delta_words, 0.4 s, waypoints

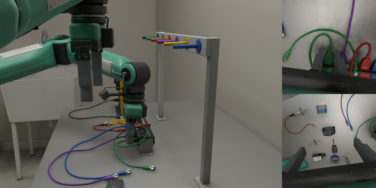R -97 118 486, 0 100 0, -1 0 100, 110. L -42 350 735, -11 99 -3, -15 1 99, 23. Camera 400, 0 27 96, 100 1 0

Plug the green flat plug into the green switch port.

R right 1 down 1 tipaway 0 L left 3 up 17 tipright 1 open 1
